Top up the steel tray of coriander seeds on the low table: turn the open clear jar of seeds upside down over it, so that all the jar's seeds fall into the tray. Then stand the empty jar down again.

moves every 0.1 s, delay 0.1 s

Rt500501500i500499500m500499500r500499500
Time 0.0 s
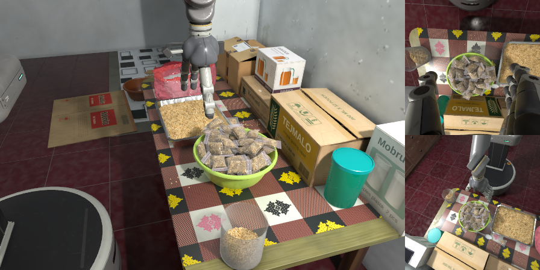C534 R499596443500600500473500596152t500408676i530590678m500590678r470590678e427466414

R500500497500503499500t500505500i500495500m500495500r500495500
R501500493500507496500
R502501487501513493500t500501500i500501500m500501500r500501500
R502502481502519491500t500508502i500497501m500497501r500497501
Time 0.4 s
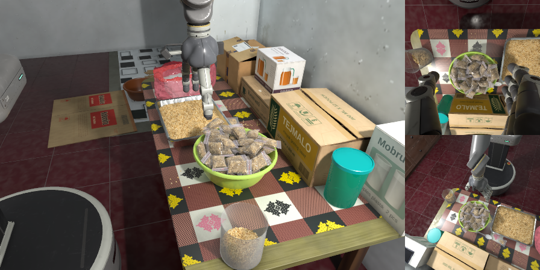C534 R500597438508600500489501599152t500412676i530587678m500587678r470587678e425464413

R502503476504524488500t500501500i500501500m500501500r500501500
R502503472505528486500t500508502i500495501m500495501r500495501
R503504470508530485500t500517504i500490502m500490502r500490502
R503504470510531485500t500522505i500487503m500487503r500487503
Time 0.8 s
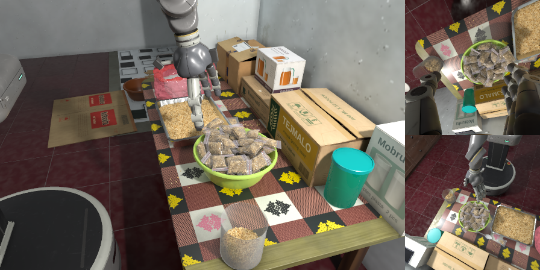C534 R502598426529596502531488594131t500425680i530579680m500579680r470579680e418459412

R503505469512530485500t500493498i500504499m500504499r500504499
R503505470514529485500t500485495i500508497m500508497r500508497
R503506470515527486500
R502506473515524488500
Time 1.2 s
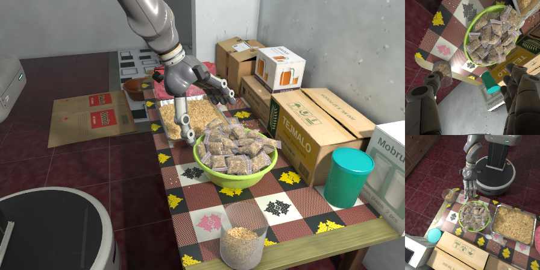C534 R503600415548588505559464572144t500416677i530584678m500584678r470584678e417457406

R502506475516522489500e508503468
R503506476518522489500e510507468
R503507477520522489500e513510463
R503508474521522489500
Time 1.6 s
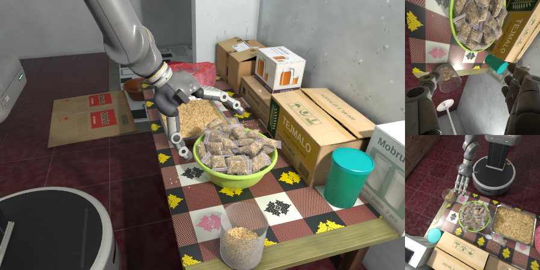C534 R505603402565575508571436529148t500414676i530585678m500585678r470585678e421459391

R502508475522521489500
R502509475524520489500
R503510474527520489500
R503511474528519489500
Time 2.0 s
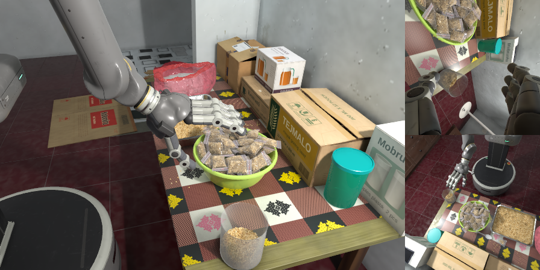C534 R507606391579560510561423480148t500413676i530585678m500585678r470585678e427469369

R503512474529518489500
R503513475530517489500
R503514476531516490500
R502516477532515490500
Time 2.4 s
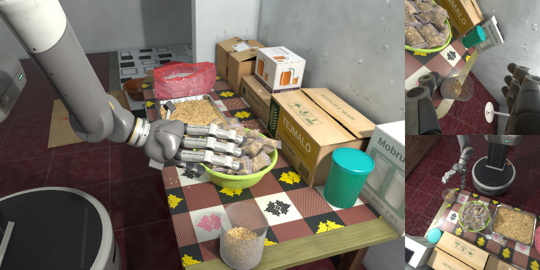C534 R508611382589545511541433438148t500413676i530585678m500585678r470585678e427489342

R502517478532514490500
R502519479532513490500
R501522482531513491500
R500523485529512492500
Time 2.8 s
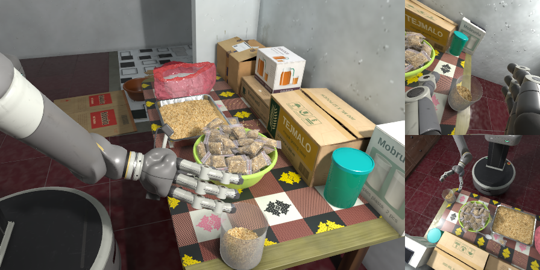C534 R509618372596527508517468407148t500413676i530585678m500585678r470585678e418517318

R499523490525510493500
R498520494519508495500
R499516498513507497500
R499510499507504499500
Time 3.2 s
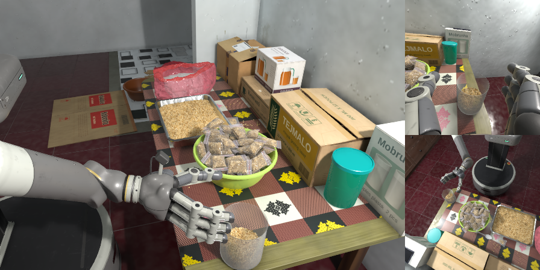C534 R509626369598518501502498400148t500413676i530585678m500585678r470585678e410540311

hold
R500501500500500500500
R500501501500500500500
Rt500503500i500498500m500498500r500498500
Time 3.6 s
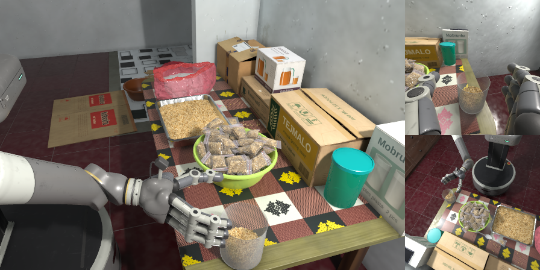C534 R509628369598517501501500400148t500413676i530585678m500585678r470585678e410542311

R502505500t500506500i500494500m500494500r500494500
R504512500
R507522500t500504500i500495500m500495500r500495500
R511531499i500497500m500497500r500497500
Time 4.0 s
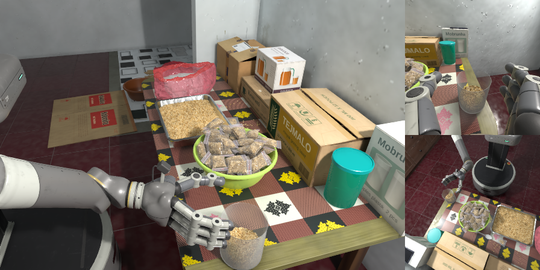C534 R511635369598517501501500400135t500420676i530578678m500578678r470578678e411546312

R515537499t500502500
R518539500t500501501i500498501m500498501r500498501
R521537500t500499500i500499500m500499500r500499500
R523533500t500503501i500498501m500498501r500498501
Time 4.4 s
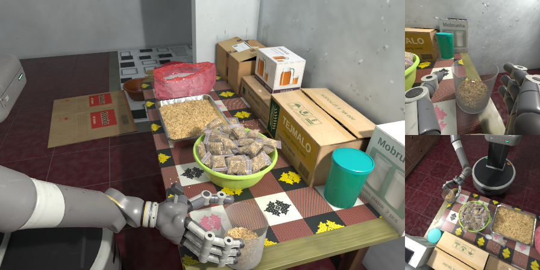C534 R520651369599517501501500400132t500420676i530576678m500576678r470576678e417560318

R521523500t500510502i500494501m500494501r500494501
R518512500t500501500i500501500m500501500r500501500
R511505500i500502499m500502499r500502499
R504501500
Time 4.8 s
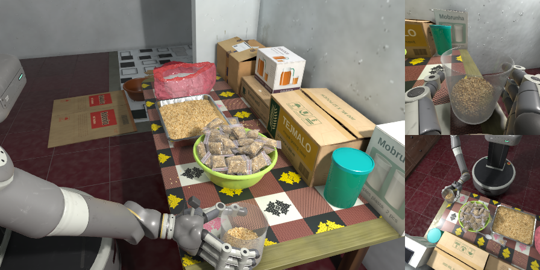C534 R527657369599517501501500400129t500423677i530575678m500575678r470575678e421565323

hold
hold
Rt500502499i500498500m500498500r500498500
Rt500506499i500495500m500495500r500495500
Ri500495500m500495500r500495500
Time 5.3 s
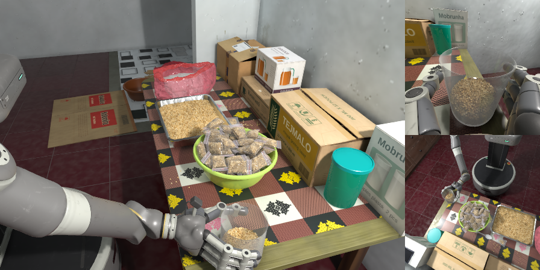C534 R527657369598517501501500400124t500426676i530573678m500573678r470573678e421565323

Rt500503500i500495500m500495500r500495500
Rt500502500i500494500m500494500r500495500
Ri500494500m500494500r500494500
Rt500503500i500494500m500494500r500494500
Rt500503500i500494500m500494500r500494500
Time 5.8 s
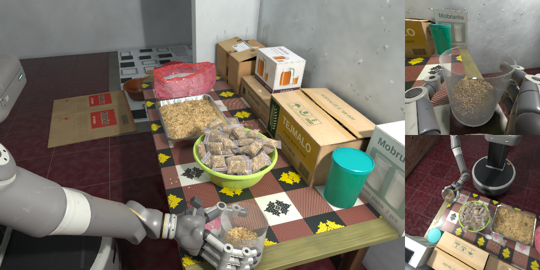C534 R527656369598517501501500400113t500429676i530565678m500565678r470566678e421565323

Rt500504500i500494500m500494500r500494500
Rt500504500i500494500m500494500r500494500
Rt500505500i500494500m500494500r500494500
Rt500505500i500494500m500494500r500494500
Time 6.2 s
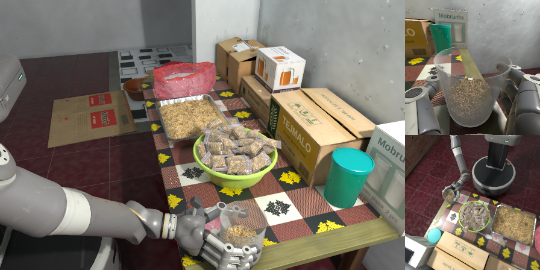C534 R527656369598517501501500400104t500432676i530559678m500559678r470560678e421565323

Rt500500501i500499500m500499500r500500501
Rt500507501i500497501m500497501r500496501
Rt500516500i500493500m500493500r500492500
Rt500524500i500489500m500488500r500488500
Ri500488500r500487500
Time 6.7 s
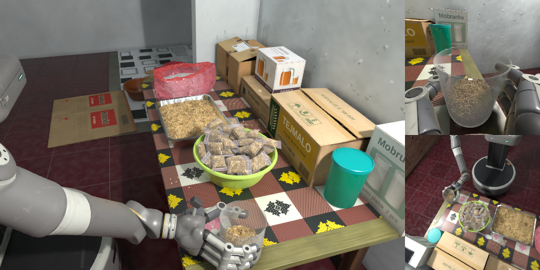C534 R527656369598517501501500400100t500435676i530557678m500558678r470560678e421565323

R500493500m500487500
R500484500501501500500
R500469501e501475493
R500457503e501464491
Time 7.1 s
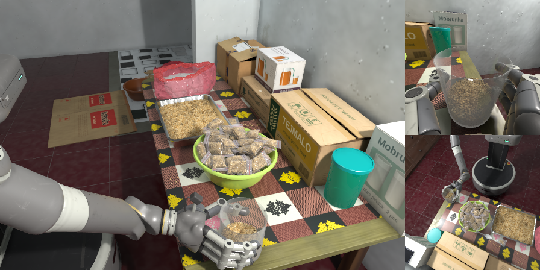C534 R526647369598518500500501400100t500435676i530557678m500558678r470560678e421559321

R499446507e497458489
R498438510
R498440513
R497448517
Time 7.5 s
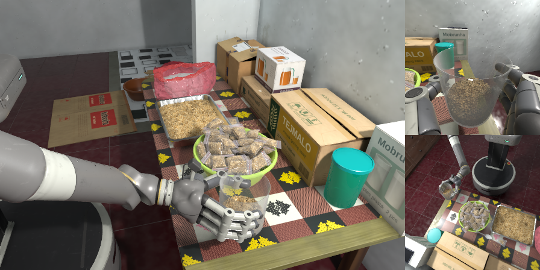C534 R525622374598518500500501400100t500435676i530557678m500558678r470560678e419541316

R497461516
R498473512
R499485507
R499494503
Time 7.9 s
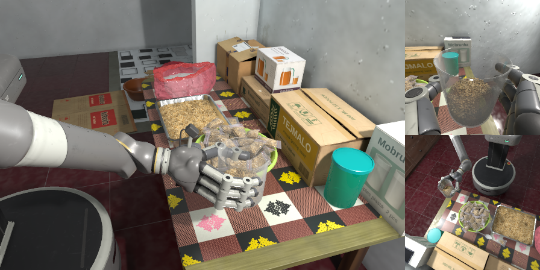C534 R524612378598518500500501400100t500435676i530557678m500558678r470560678e419533316

hold
hold
R499495509500498499500
R497490520499497499500
